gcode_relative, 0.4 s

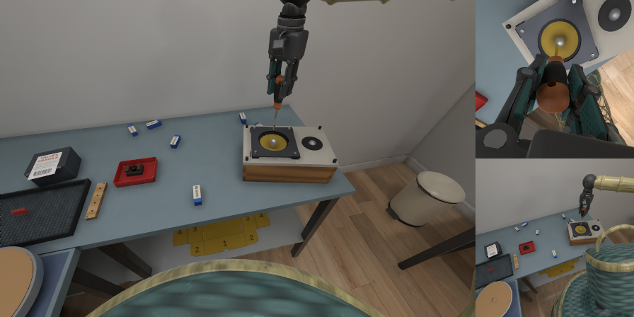R 674 -90 313, -1 0 -100, -67 -74 0, 30. Base. Head 3 46. Camera 131 4 569, 69 4 -72, 6 -100 0

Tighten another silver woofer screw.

G91 G1 X54.3 Y57.6 Z-0.4 A0.2 B0.4 C17.4 S0.1
